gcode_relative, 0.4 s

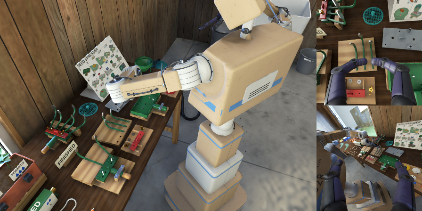R 340 -126 1351, 7 91 -40, 86 -26 -44, 126, tips 0 -74 146, 0 74 147. L 439 400 982, 43 33 -84, 56 -82 -4, 7, tips 0 12 130, 0 -12 131. Base. Camera -505 759 1955, 59 -39 -71, -56 -83 -1

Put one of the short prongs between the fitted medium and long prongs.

T1 G91 G1 X-0.2 Y0.3 Z0.1 A0.1 B0.0 C0.0 S126.1
T2 G91 G1 X-0.1 Y0.3 Z-0.1 A0.0 B0.0 C0.0 S7.0
M100 (base) 40.7 -26.0 3.7
